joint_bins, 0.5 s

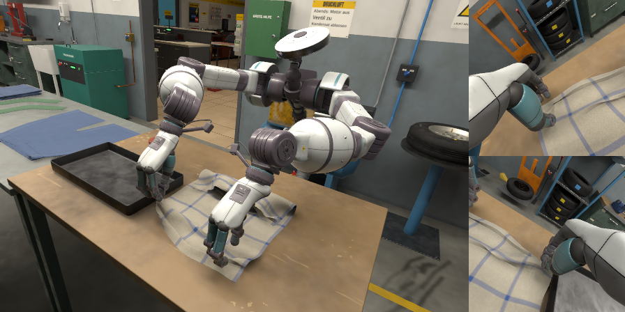R joints 138 16 -103 60 76 -63 53, 1028 -28 75, -1 0 -100, 100 -7 -1, 0, tips 21 53 153, 30 67 154, 6 64 154. L joints 124 28 -76 54 67 -65 24, 1064 224 51, -1 -1 -100, -100 6 1, 41, tips 21 -27 153, 30 -89 155, 6 -89 155. Torso joints 267. Base. Camera 1481 464 515, -78 -45 -43, -53 85 7

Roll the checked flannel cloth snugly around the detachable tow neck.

128 128 128 128 128 128 128 0 128 128 128 128 128 128 128 128 128 126 126 128 124 128 130 126 89 128 128 128 128 128 128 128 128 128 128 128 128 128
